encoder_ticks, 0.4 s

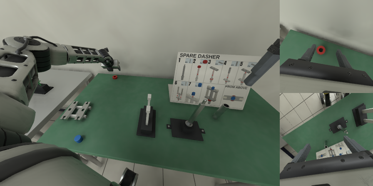R joints 128 46 -98 103 -60 103 -121, 387 -193 329, 0 0 -100, 0 100 0, 110. L joints 98 53 -122 65 -108 36 52, 643 481 95, 62 25 -74, 37 -93 0, 68. Torso joints 377. Base. Head 24 43. Camera 116 33 456, 67 29 -68, 40 -92 0
3501,2569,933,3218,1365,3218,667,110,3165,2648,658,2791,814,2462,2644,68,377,0,0,2048,2317,2536

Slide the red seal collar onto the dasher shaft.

3500,2570,933,3220,1364,3217,667,110,3077,2560,680,2637,733,2493,2827,68,378,0,0,2048,2316,2537
